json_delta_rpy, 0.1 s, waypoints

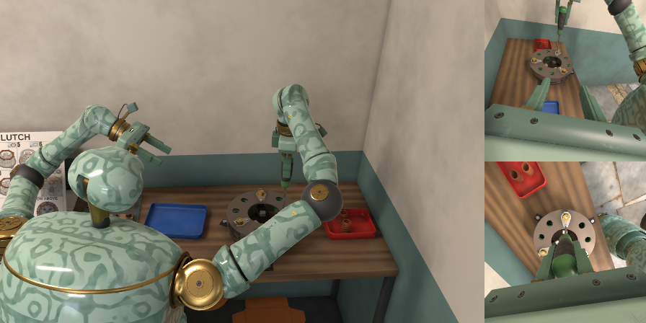R 543 -343 271, -1 -3 -100, -99 -10 1, 29. L 495 9 285, 0 -91 -42, -100 0 0, 52. Base. Camera -515 -482 991, 81 21 -55, 26 -97 2

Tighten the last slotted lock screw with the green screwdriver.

{"right": {"position": {"x": -0.1, "y": 1.1, "z": 3.1}, "rotation": {"roll": 0.3, "pitch": -0.6, "yaw": 33.7}, "grip": 0.00}, "left": {"position": {"x": -0.9, "y": 0.1, "z": 0.4}, "rotation": {"roll": 0.0, "pitch": -0.3, "yaw": -0.5}}, "base": {"forward": 0.0, "left": -0.1, "turn_left": 0.0}}
